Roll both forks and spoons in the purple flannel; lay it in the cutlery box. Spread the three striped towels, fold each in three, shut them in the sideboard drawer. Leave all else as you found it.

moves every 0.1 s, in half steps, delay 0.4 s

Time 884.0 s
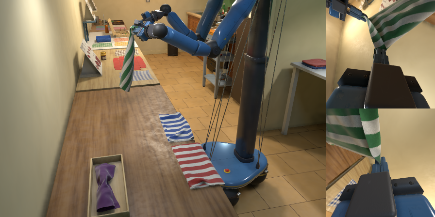C525 R452568696411543483458410492005e560595728 L461565642440513579448569449002e567586619

hold
hold
hold
hold
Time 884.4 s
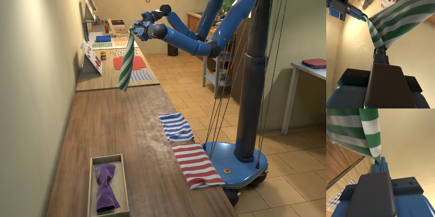C525 R452568696411543483458410492005e560595728 L461565642440513579448569449002e567586619

R496500499 L496500499503500500500
R487500498 L490500497507498498500
R476500495 L478500496512496497500
R468500493 L468500493515494496500
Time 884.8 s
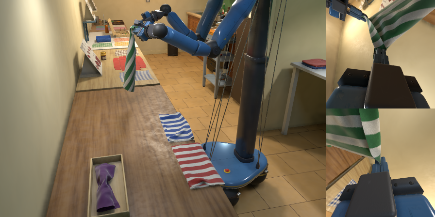C525 R452568696411543483458410492005e560595728 L461565642440513579448569449002e567586619

R459500492 L460500490519492494500
R454500491 L457500490523490492500
R456500492 L457502490525490494500
R459500492 L460500490524490495500
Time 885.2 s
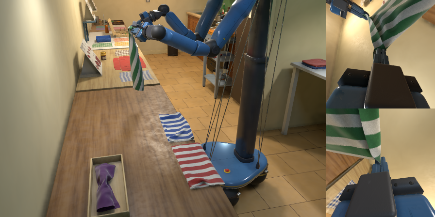C525 R449568695411543483458410492005e558594727 L457565641439509579451573453002e565586619

R460500493 L462498491524488495500
R463500492 L464500491525488494500
R466498492 L468500493525490494500
R468498493 L469500492525492494500
